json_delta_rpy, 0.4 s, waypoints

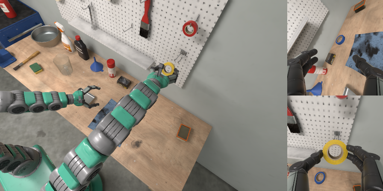R 861 -130 559, 92 22 -31, 27 -96 12, 53, tips 0 -36 145, 12 35 147, -12 33 146. L 608 153 248, 86 -28 -43, -51 -47 -72, 89, tips 0 54 145, 12 -53 147, -12 -53 147. Camera 415 -352 1105, 41 31 -85, 70 -71 8

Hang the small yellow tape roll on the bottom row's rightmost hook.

{"right": {"position": {"x": 27.8, "y": 8.9, "z": 20.5}, "rotation": {"roll": 3.3, "pitch": -5.2, "yaw": -3.0}, "grip": 0.30, "thumb": {"thumb_x": 0.0, "thumb_y": 13.3, "thumb_z": -2.7}, "index": {"index_x": 0.0, "index_y": -12.3, "index_z": -2.0}, "middle": {"middle_x": 0.0, "middle_y": -10.7, "middle_z": -1.9}}, "left": {"position": {"x": 0.1, "y": 0.1, "z": -0.1}, "rotation": {"roll": -0.1, "pitch": 0.0, "yaw": -0.1}, "thumb": {"thumb_x": 0.0, "thumb_y": -0.6, "thumb_z": -0.1}, "index": {"index_x": 0.0, "index_y": -0.4, "index_z": 0.0}, "middle": {"middle_x": 0.0, "middle_y": -0.4, "middle_z": -0.2}}}
